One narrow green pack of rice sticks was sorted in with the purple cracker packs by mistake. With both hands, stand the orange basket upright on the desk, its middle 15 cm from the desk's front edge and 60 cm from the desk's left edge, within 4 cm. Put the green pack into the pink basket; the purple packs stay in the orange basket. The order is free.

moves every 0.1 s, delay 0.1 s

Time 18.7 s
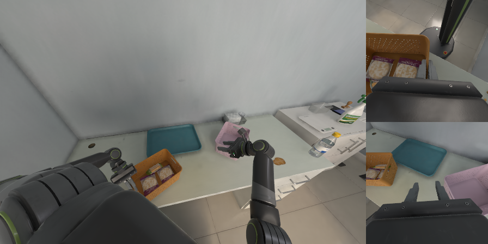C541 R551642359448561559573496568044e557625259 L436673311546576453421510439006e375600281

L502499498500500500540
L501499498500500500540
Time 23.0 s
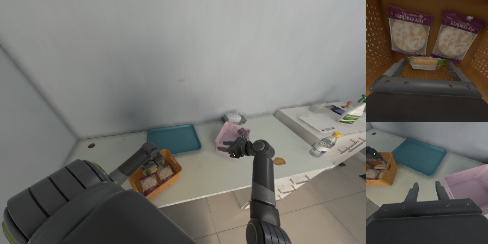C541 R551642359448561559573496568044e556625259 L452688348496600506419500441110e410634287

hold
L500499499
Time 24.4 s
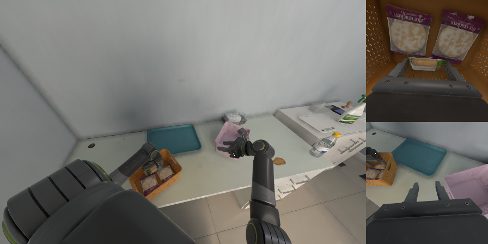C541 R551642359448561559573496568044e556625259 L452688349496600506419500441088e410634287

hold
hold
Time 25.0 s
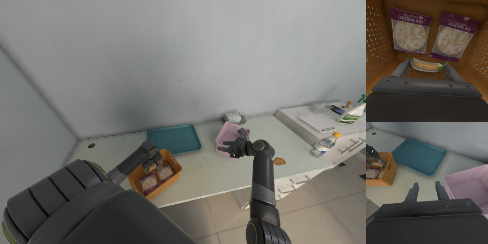C541 R551642359448561559573496568044e556625259 L452682348496600506419500441086e409633288

L502454497
L501453497
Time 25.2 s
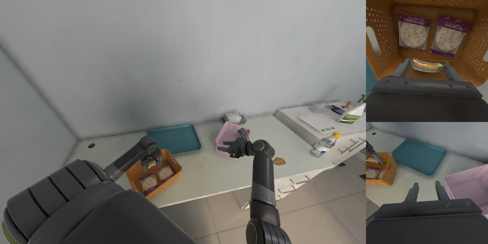C541 R551642359448561559573496568044e556625259 L453672348496600506419500441086e405629291

L501456497
L501462498
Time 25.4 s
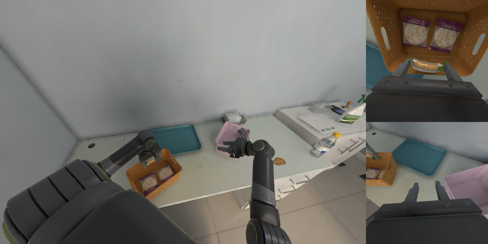C541 R551642359448561559573496568044e556625259 L453662347496600506419500441086e401624296

L501473498
L501487498
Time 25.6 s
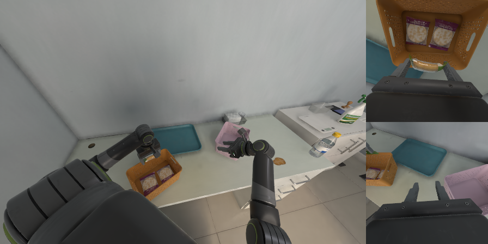C541 R551642359448561559573496568044e556625259 L453654347496600506419500441086e398618303

hold
hold
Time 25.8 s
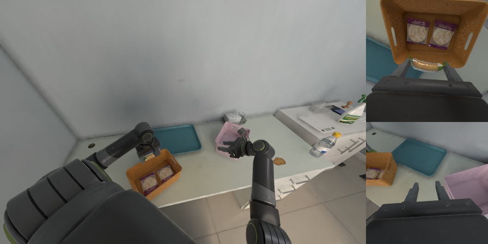C541 R551642359448561559573496568044e556625259 L453653347496600506419500441086e397617303

hold
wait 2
L508500505502496497500
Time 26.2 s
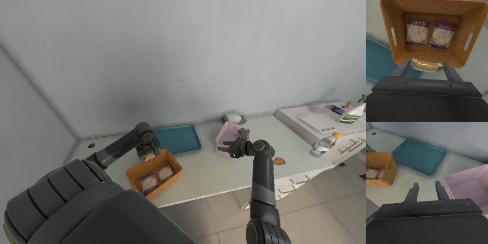C541 R551642359448561559573496568044e556625259 L453653347496600506419500441086e398617303

L517501512503491495500
L525501518503488493500
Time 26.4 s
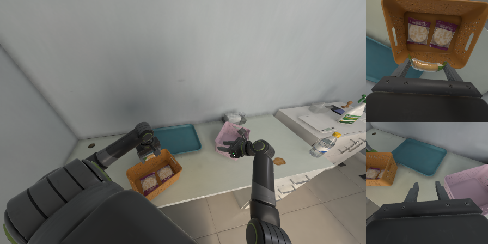C541 R551642359448561559573496568044e557625259 L454653348498600507420502439086e398618303

L530501521504487491500
L532500522504486490500
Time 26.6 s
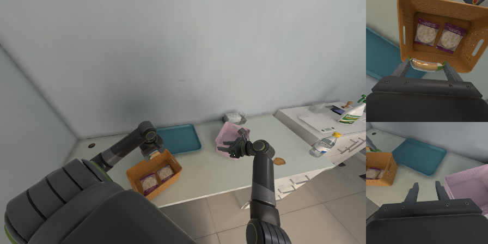C541 R551642359448561559573496568044e557625259 L460654352502600509427507433086e403621305

R500499498 L533498522504485490500
L535497521503485490500
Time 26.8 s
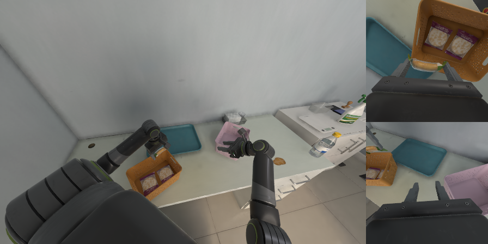C541 R551642359448561559573496568044e556625259 L467654357508599512435514425086e409624307

L538495520502486489500
L543492518501486489500
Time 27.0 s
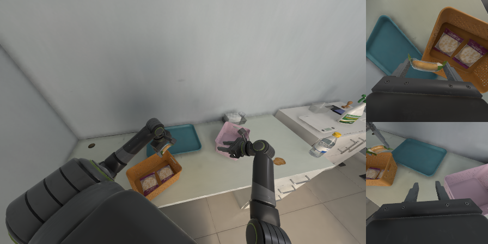C541 R551642359448561559573496568044e556625259 L477654363516597516448522417086e419628310

L547488516500486489500
L549486514499486489500
